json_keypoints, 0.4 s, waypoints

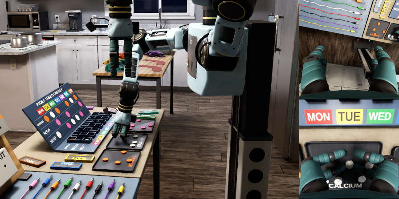R 397 -150 8, 20 -4 -98, -18 -98 1, 15, tips 19 -15 110, 19 16 109, -19 16 109, -19 -16 109. L 358 312 400, 0 0 -100, 0 -100 0, 112, tips 19 66 131, 19 -66 131, -19 -66 131, -19 66 131. Base. Camera 318 1277 572, -3 -96 -26, -100 4 -1
{"right": {"points": [372.8, -145.4, 125.2, 399.8, -133.2, 7.6, 393.6, -167.5, 7.8], "thumb": [18.6, -15.1, 109.7], "index": [18.6, 16.0, 108.9], "middle": [-18.6, 16.0, 109.3], "ring": [-18.6, -15.9, 109.0]}, "left": {"points": [358.7, 312.5, 519.8, 358.5, 246.5, 399.9, 358.4, 378.2, 399.7], "thumb": [18.6, 66.1, 131.0], "index": [18.6, -66.1, 131.0], "middle": [-18.6, -66.1, 131.0], "ring": [-18.6, 66.1, 131.0]}, "base": [0.0, 0.0, 0.000]}

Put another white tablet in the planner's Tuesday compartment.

{"right": {"points": [372.5, -145.9, 121.3, 398.9, -138.3, 3.8, 394.4, -163.1, 3.9], "thumb": [18.6, -11.3, 107.7], "index": [18.6, 11.0, 106.9], "middle": [-18.6, 11.1, 107.2], "ring": [-18.6, -11.0, 106.9]}, "left": {"points": [358.5, 312.5, 519.6, 358.3, 246.4, 399.8, 358.2, 378.1, 399.5]}}
